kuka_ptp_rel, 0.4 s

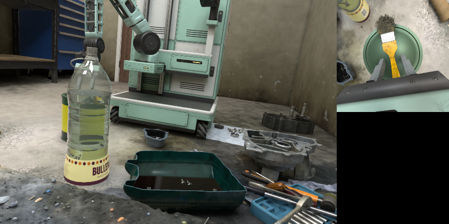R joints 48 36 12 145 -33 -19 -15, 545 -278 208, 41 7 -91, 16 -99 0, 44. Torso joints 40. Camera 1475 327 390, -95 -22 -22, -24 96 11

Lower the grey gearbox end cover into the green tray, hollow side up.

PTP_REL {A1 0.42, A2 -8.01, A3 8.65, A4 -0.70, A5 -0.44, A6 10.29, A7 7.19}
GRIP(43.8)
